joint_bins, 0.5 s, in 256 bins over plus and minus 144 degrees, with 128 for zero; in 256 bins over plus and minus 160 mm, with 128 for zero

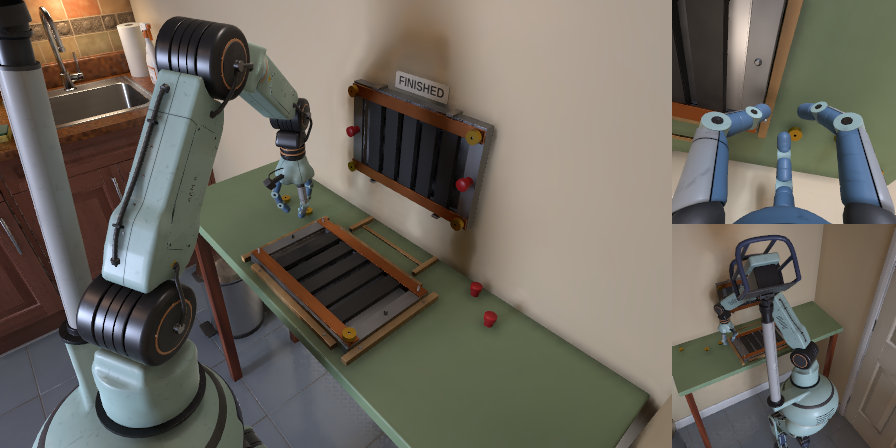R joints -32 24 98 -6 50 -41, 416 263 67, 0 0 -100, 24 97 0, 36, tips 0 -26 146, 23 13 147, -23 13 147. Torso joints 252. Base. Camera -67 -503 677, 50 63 -59, 78 -63 -2

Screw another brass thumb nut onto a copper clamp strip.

123 138 111 128 136 95 65 128 128 128 128 128 128 128 128 128 128 128 128 128
